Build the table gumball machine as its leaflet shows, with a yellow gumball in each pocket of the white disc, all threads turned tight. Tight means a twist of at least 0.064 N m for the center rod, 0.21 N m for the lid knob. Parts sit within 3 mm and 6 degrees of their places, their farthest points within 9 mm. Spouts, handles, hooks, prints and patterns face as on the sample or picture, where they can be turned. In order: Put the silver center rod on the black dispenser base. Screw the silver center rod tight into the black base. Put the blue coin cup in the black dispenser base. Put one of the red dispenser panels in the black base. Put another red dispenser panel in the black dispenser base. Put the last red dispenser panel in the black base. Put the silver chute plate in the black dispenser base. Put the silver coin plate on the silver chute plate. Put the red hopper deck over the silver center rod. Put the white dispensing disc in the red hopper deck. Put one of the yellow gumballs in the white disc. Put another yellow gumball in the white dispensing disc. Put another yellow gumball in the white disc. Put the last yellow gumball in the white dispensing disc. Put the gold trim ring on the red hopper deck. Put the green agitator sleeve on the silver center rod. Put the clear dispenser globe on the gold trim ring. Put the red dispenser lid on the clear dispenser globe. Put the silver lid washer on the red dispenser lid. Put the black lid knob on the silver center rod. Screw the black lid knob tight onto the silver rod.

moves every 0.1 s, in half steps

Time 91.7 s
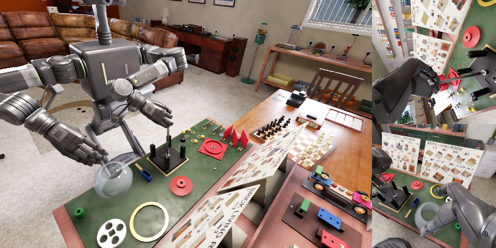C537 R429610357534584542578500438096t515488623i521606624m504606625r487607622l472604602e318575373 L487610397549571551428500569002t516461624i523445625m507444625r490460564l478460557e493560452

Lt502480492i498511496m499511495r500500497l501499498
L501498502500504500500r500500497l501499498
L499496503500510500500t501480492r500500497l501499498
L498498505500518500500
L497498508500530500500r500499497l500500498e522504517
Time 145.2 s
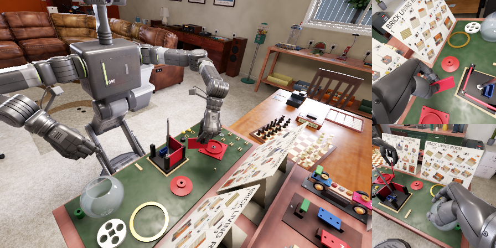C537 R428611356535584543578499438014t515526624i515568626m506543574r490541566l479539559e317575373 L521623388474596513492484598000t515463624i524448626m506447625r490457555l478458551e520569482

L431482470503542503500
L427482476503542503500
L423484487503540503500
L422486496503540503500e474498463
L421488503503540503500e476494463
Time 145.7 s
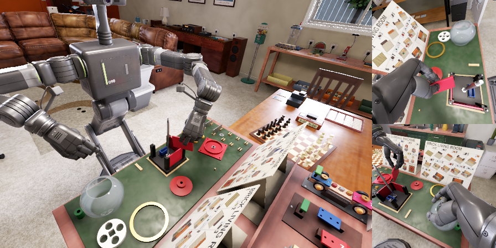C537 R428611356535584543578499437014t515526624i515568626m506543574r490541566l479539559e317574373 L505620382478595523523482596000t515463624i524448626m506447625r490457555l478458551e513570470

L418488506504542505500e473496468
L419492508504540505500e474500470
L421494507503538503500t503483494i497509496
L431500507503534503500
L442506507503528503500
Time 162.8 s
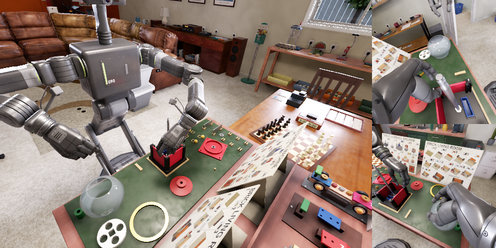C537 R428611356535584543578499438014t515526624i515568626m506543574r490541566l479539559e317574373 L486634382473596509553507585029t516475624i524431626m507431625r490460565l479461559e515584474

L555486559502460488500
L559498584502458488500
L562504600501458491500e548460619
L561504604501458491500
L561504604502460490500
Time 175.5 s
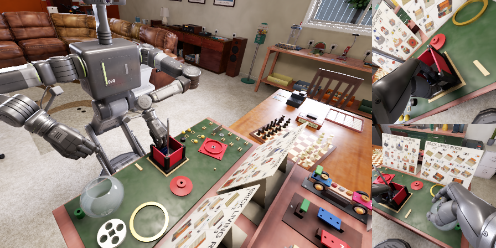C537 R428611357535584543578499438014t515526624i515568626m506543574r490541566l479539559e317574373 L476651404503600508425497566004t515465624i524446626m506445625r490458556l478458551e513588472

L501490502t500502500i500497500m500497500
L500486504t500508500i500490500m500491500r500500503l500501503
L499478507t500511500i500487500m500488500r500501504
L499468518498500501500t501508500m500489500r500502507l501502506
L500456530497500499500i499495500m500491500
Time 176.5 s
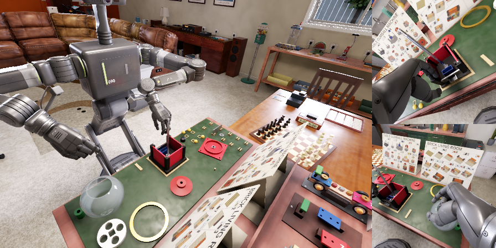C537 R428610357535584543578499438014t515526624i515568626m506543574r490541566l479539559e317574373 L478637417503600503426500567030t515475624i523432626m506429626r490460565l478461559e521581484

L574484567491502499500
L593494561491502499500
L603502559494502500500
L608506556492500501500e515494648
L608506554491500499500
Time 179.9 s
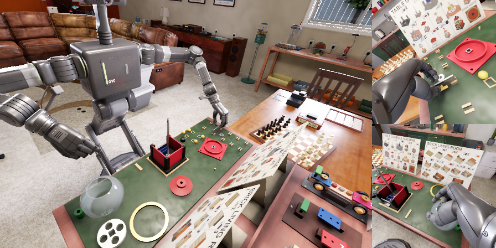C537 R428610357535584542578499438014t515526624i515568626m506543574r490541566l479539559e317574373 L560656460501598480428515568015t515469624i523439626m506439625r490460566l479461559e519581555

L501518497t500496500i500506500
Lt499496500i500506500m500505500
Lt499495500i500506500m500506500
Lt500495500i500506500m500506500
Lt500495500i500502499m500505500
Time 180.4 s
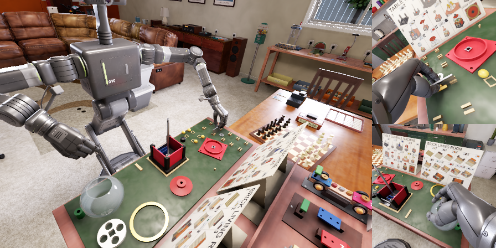C537 R428610357535584542578499438014t515526624i515568626m506543574r490541566l479539559e317574373 L560658459501598480428515568002t515464625i524446627m506446626r490460566l479461559e519582554

Lt500497499i499504499m500502499
Lt501491497i498507497m499505497r500500498l500500499
Lt502484493i498509496m499507495r500500497l500500497
Lt502482493i498509496m499508495r500500497
L499500503i498508496m500507496r500500497l501500497
L499498503i498508496r500500497
L499494503r500500497l501499498
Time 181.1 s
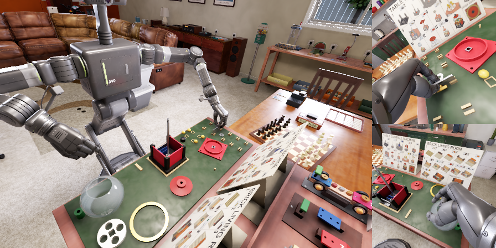C537 R428610357535584543578499438014t515526624i515568626m506543574r490541566l479539559e317574373 L560658459501598480428515568000t515463624i524449626m506448625r490460562l479461555e519582554

L499486503r500500497l500500498
L496476502
L493466499m499506497r500499497l500500498
L484460492498500501500
L469460483
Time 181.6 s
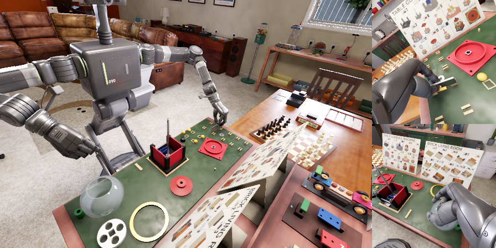C537 R428610357535584542578499438014t515526624i515568626m506543574r490541566l479539559e317574373 L559654459501598480428515568000t514463624i523450625m507447625r490459558l479460553e519581555

L452460473i499505497r499499499l500499499
L434462463497500499500
L421462451e509494485
L409466445496502500500t504482493m499508496r500499499l500499499
L403466441495502498500
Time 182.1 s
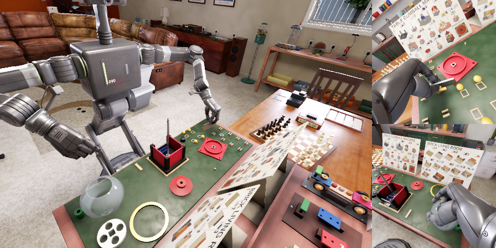C537 R428610357535584542578499438014t515526624i515568626m506543574r490541566l479539559e317574373 L543644449502597478429517568000t513463624i524451625m506447625r490458557l478459551e520580553

L400468442
L399468441497500499500
L401468440496500500500e524506427
L403468441495500498500e523506421
L403468441e522504408
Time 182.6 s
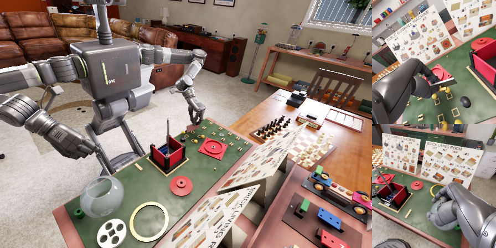C537 R428610357535584542578499438014t515526624i515568626m506543574r490541566l479539559e317574373 L521637436503597474429520567000t514464624i524451625m506447625r490458556l478458551e525582538

L400468442497502499500e515510396
L402468442496502500500e509504388
L402466442496500500500
L404472443496500500500
L408476446t505481493r500499500
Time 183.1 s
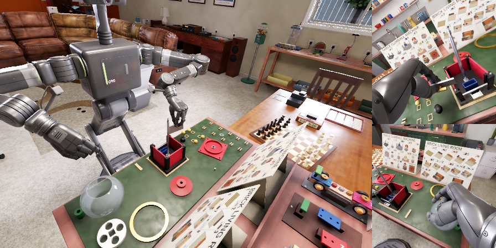C537 R428611357535584543578499438014t515526624i515568626m506543574r490541566l479539559e317574373 L495629420504596471429523567000t514464624i524451625m506447625r490458556l478458551e527584510

L419486452497500497500e479508389
L434498461497500497500e477508410
L452508473e479512435
L469514483e485516459
L483516490498500501500e490514476
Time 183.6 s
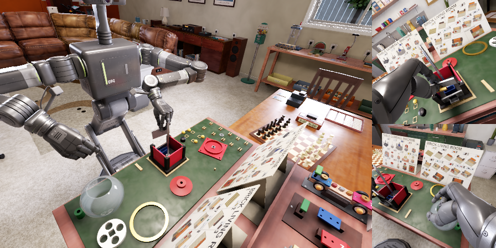C537 R428611357535584543578499437014t515526624i515568626m506543574r490541566l479539559e317574373 L480628410505595469430526567000t514464624i524451625m506447625r490457556l478458551e522587490

L494514496
L498510501
hold
hold
hold
hold
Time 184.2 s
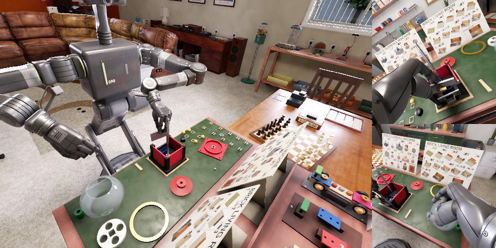C537 R428611357535584543578499438014t515526624i515568626m506543574r490541566l479539559e317575373 L479631409505595469430526566000t514464624i524451625m506447625r490457556l478458551e522588489

L502498504
hold
L502498506
hold
hold
hold
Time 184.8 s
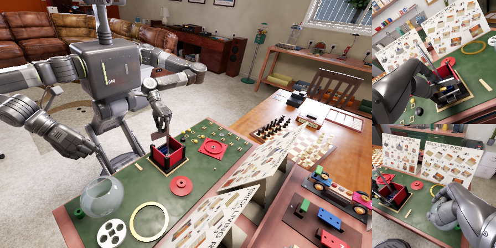C537 R428611357535584543578499438014t515526624i515568626m506543574r490541566l479539559e317575373 L479631410505595469430526566000t514464624i524451625m506447625r490457556l478458551e522588490

L502498504494494496500t506481493
L500498506488486492500
L499498509484480492500
L499500507484480492500
L502510506
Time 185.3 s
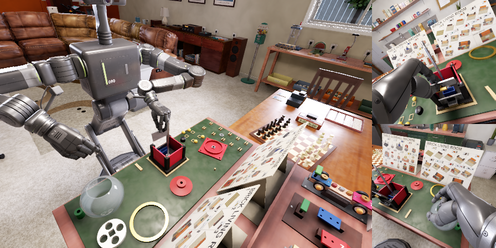C537 R428611357535584543578499438014t515526624i515568626m506543574r490541566l479539559e317575373 L479631410514591461425535556000t514464624i524451625m506447625r490457556l478458551e520592486

L502520504
L503518503501498497500
hold
L500502500503498497500
L498500501507498495500e492492482
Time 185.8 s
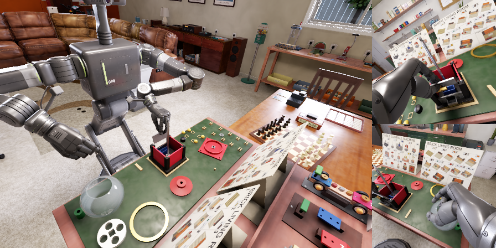C537 R428610357535584543578499438014t515526624i515568626m506543574r490541566l479539559e317574373 L479634411518591462424537553000t514464624i524451625m506447625r490457556l478458551e519595485

L496502502
L497502503503500497500
L498502505502500499500
L500502504503500503500
L504504500511500511500
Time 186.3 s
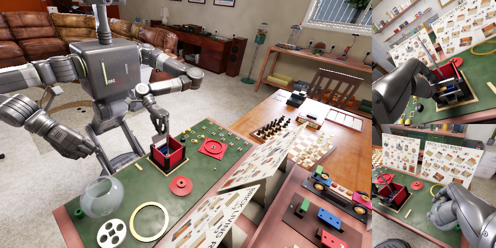C537 R428611357535584543578499438014t515526624i515568626m506543574r490541566l479539559e317574373 L478635411518592465424536555000t514464624i524451625m506447625r490457556l478458551e518594483

L508504494516500517500
L509502496513500514500
hold
L505502502
hold
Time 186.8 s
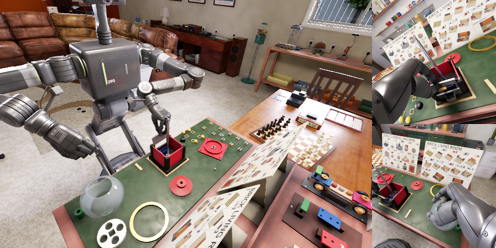C537 R428611357535584543578499438014t515526624i515568626m506543574r490541566l479539559e317574373 L479635410511595471422526557000t515464624i524451625m506447625r490457556l478458551e519593484

hold
L503498503
L503494503
L503488503499498503500
L503484503499498507500
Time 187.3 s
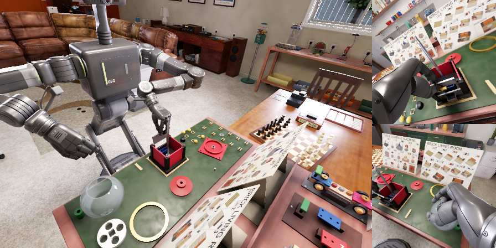C537 R428611357535584543578499438014t515526624i515568626m506543574r490541566l479539559e317574373 L479634410511595471422526556000t515464624i524451625m506447625r490457556l478458551e519593485

L503482501497500512500e507490512
L504482498496500517500
L504488500495500519500
L504494500493500520500
L504498500494500516500
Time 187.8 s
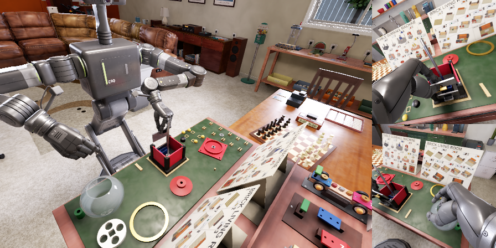C537 R428610357535584543578499438014t515526624i515568626m506543574r490541566l479539559e317574373 L480632410498595468419517555000t515464624i524450625m506447625r490457556l478458551e521593490

L503498501497500512500
L501500502
hold
hold
hold
L498494501502500488500
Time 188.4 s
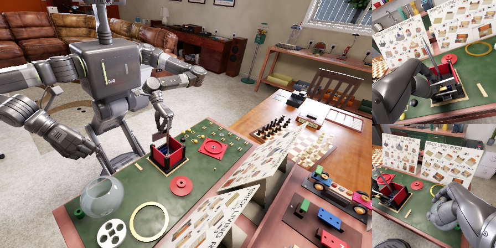C537 R428611357535584543578499437014t515526624i515568626m506543574r490541566l479539559e317574373 L480632409493594467418513555000t515464624i524450625m506447625r490457556l478458551e522593492

L496492500502500480500
L496502500501500482500
L498516501501500491500
L502518504501500497500
L502510504501500497500
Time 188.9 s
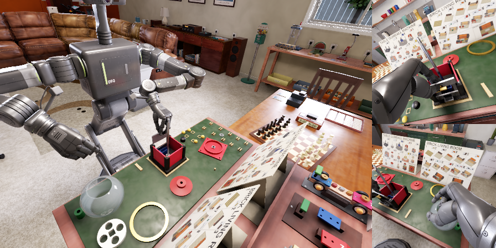C537 R428611357535584543578499437014t515526624i515568626m506543574r490541566l479539559e317574373 L479633409503595468420521556000t515464624i524450625m506447625r490457556l478458551e520594488

L501502502505498496500
L500500500507498495500e493490479
L498502501505498496500
L497502503
L496504506502500499500t505480492i498505497m500507497
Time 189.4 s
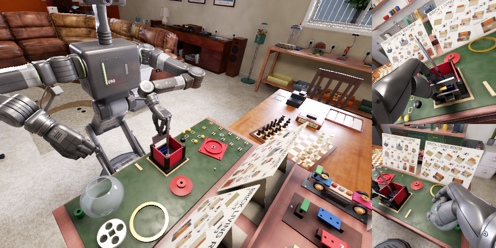C537 R428611357535584543578499438014t515526624i515568626m506543574r490541566l479539559e317574373 L479634409507596471420522555000t515464624i524450625m506447625r490457556l478458551e519593485

L498504505503500503500
L504504498511500511500
L510504493516500517500
L509502496513500514500
hold
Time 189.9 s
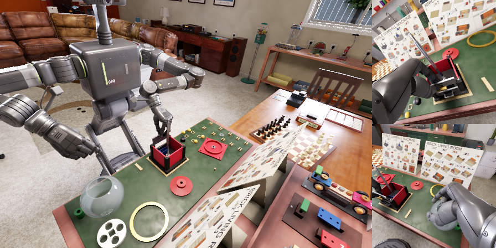C537 R428611357535584543578499438014t515526624i515568626m506543574r490541566l479539559e317574373 L480636409499598480418511557000t515463624i524450625m507447625r490457556l478458551e519593486

hold
hold
L500502500503500503500
L501508497507500506500
L503520497508502510500
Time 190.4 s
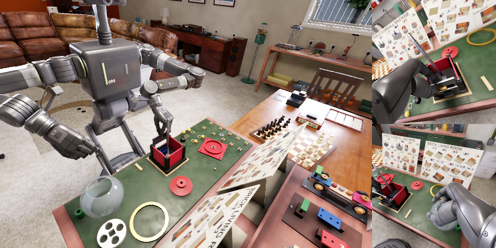C537 R428610357535584543578499438014t515526624i515568626m506543574r490541566l479539559e317574373 L480637408496598482418508557000t515463624i524450626m507447626r490457556l478458551e519593486

L505530496509502511500
L504534498508500510500e499510503
L502530499504500505500
L500518500
L501510502
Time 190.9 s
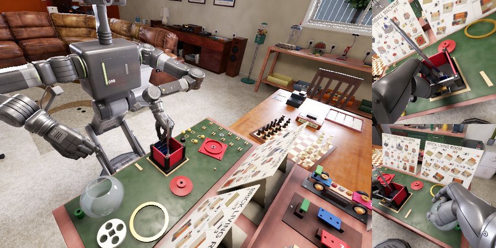C537 R428611357535584543578499438014t515526624i515568626m506543574r490541566l479539559e317574373 L480644408491599487418500558000t515463624i524450626m507447625r490457556l478458551e519596486

hold
hold
hold
Lt504485495i499504498m499506497
L501496502t501495499i500501500m500502499
Lt500501500i500499500m500499500
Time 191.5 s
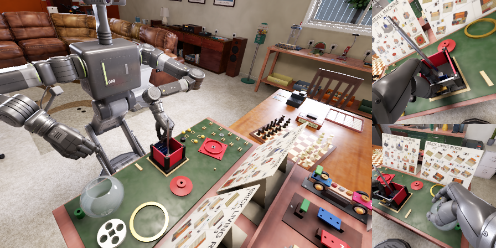C537 R428611357535584543578499438014t515526624i515568626m506543574r490541566l479539559e317574373 L480645408491599487418500558000t515464624i524450626m507447626r490457556l478458551e519596486

Lt500501500i500498501
L501492502t500501500m500498500
L502486504t501501500i500496501m500497500
L506478508t501505500i499495500m500493500r500501501l500501501
L510472513t501506500i500487500m500493500r500500503
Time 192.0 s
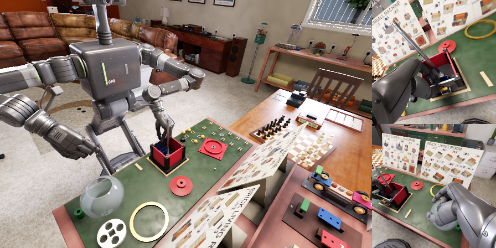C537 R428611357535584543578499438014t515526624i515568626m506543574r490541566l479539559e317574373 L480643408491599487418500558006t515467625i523448626m507444626r490457556l478458551e519595487

L525470524500498500500t500503500i501489500r500501504l501502505
L539470536500496500500t500499500i501491500r500501503l501501504
L542478539t500497500i500498499m499500500r500503504e519480546
L535486531500498500500r500502504l501501503e516482539
L520492517i500501499r500502503
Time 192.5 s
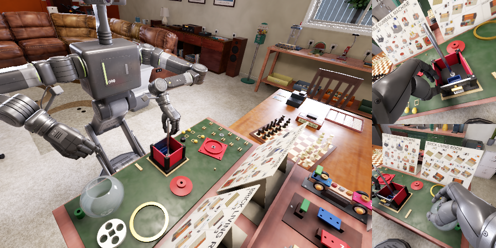C537 R428610357535584543578499438014t515526624i515568626m506543574r490541566l479539559e317574373 L488637415491599487417500556016t515469625i523438626m506438626r490460563l479461556e524591496

L508496508r500500502l500501502
Lr500500502l500500502
hold
hold
Lt500502501i500496501m500499500
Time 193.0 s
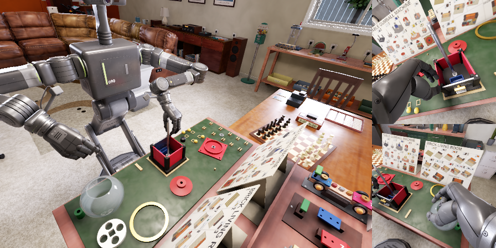C537 R428611357535584543578499437014t515526624i515568626m506543574r490541566l479539559e317575373 L489636416491599487417500556015t515468625i524438625m506438626r490460566l479461559e524590497

Lt499517502i501479501m501488501r500500506l500500502
Lt499541498i500460497m500465499r498490529l501500515
Lt500556487i499448487m499447491r496455547l497480540
Lt498547483i497457483m497448483r496420534l492438538
Lt500529483r497424508l489417507
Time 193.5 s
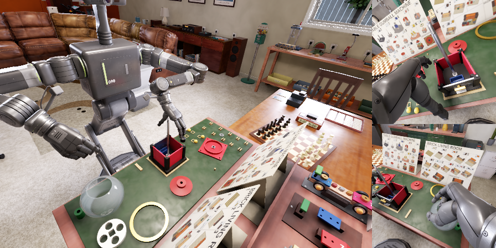C537 R428611357535584543578499438014t515526624i515568626m506543574r490541566l479539559e317575373 L489636416491599487417500556096t514524617i523382616m505385618r486417615l475439602e524590497

Lt501512490i498488491r502460493l494440487
Lm500495496r502485493l499473481
Lr501492495
L506500504t500494506i500506506m500507506r500502504l503505505
L515502505500498500500t500488510i500511510m500513510r500510509l502511510
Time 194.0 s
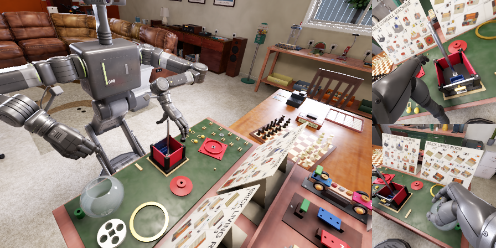C537 R428611357535584543578499438014t515526624i515568626m506543574r490541566l479539559e317575373 L490636416491599487417500556096t515533610i521374611m504374613r487374609l471381590e524590497

L531506506t500488509i500512510m500513510r500511509l501506507
L549512508500498500500t500491506i500507505m500506504r500506504l500504504
L567516511500496500500t500497502i500503501m500501500r500504502
L587522515499494498500t500502498i500504502m500501500
L600524516499494498500t500505496i500502501m500502501
